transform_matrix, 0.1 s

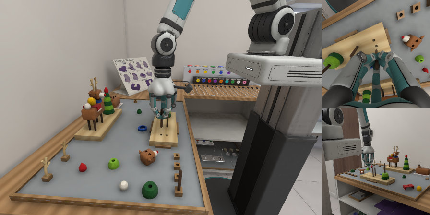R 464 153 998, -1 0 -100, 97 23 -1, 4, tips 0 -9 146, 10 -3 147, 6 9 146, -6 8 146, -9 -3 148. Base. Camera 444 677 1249, 4 -92 -39, -100 -6 3
matrix: -0.233 0.972 -0.009 0.464 0.972 0.233 0.004 0.153 0.006 -0.007 -1.000 0.998; gripper: 0.004; thumb: 0.000 -0.009 0.146; index: 0.010 -0.003 0.147; middle: 0.006 0.009 0.146; ring: -0.006 0.008 0.146; little: -0.009 -0.003 0.148
base: 0.000 0.000 0.000

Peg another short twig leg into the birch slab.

matrix: -0.233 0.972 -0.008 0.464 0.972 0.233 0.004 0.153 0.005 -0.007 -1.000 0.996; gripper: 0.000; thumb: 0.000 -0.001 0.142; index: -0.003 0.001 0.139; middle: -0.001 -0.001 0.139; ring: 0.002 -0.002 0.139; little: 0.006 0.002 0.138
